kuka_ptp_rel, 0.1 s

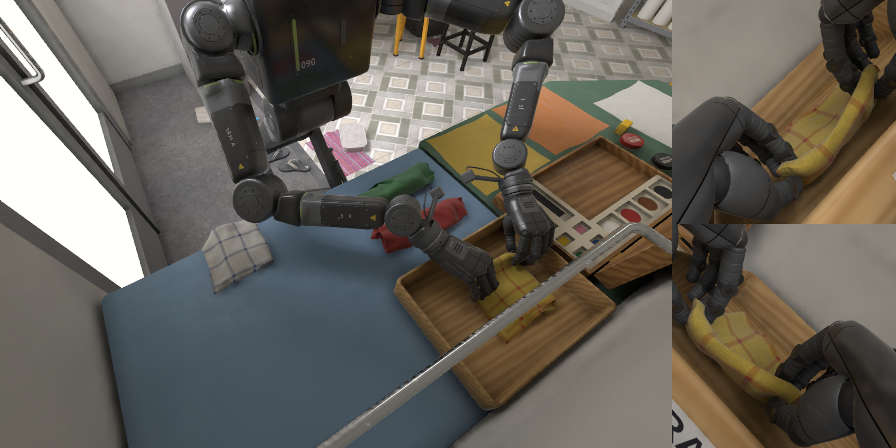R joints 46 10 -54 78 4 -39 39, 633 40 33, 44 20 -88, 80 36 48, 5, tips 16 38 123, 21 57 125, 4 59 125, -13 56 122, -28 57 110. L joints 87 40 -119 86 -21 -23 119, 633 157 32, 44 -20 -88, -80 36 -48, 5, tips 16 -37 124, 21 -55 125, 4 -58 124, -13 -54 122, -28 -56 110. Torso joints 265. Base. Camera 729 -348 663, -50 28 -82, 52 85 -2

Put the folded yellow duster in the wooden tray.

R: PTP_REL {A1 -0.15, A2 0.15, A3 0.04, A4 0.47, A5 -0.04, A6 -0.26, A7 0.02}
R: GRIP(29.5)
R: SET_thumb({thumb_x -0.2, thumb_y -2.7, thumb_z 0.6})
R: SET_index({index_x 0.0, index_y 1.5, index_z 0.5})
R: SET_middle({middle_x 0.0, middle_y 1.0, middle_z 0.1})
R: SET_little({little_x -0.1, little_y 1.8, little_z 0.1})
L: PTP_REL {A1 0.39, A2 0.05, A3 -0.38, A4 0.38, A5 0.65, A6 -0.06, A7 -0.27}
L: GRIP(29.3)
L: SET_thumb({thumb_x 0.0, thumb_y 1.6, thumb_z 0.0})
L: SET_index({index_x 0.1, index_y -1.8, index_z 0.0})
L: SET_middle({middle_x 0.0, middle_y -1.0, middle_z 0.3})
L: SET_ring({ring_x 0.0, ring_y -2.2, ring_z 0.0})
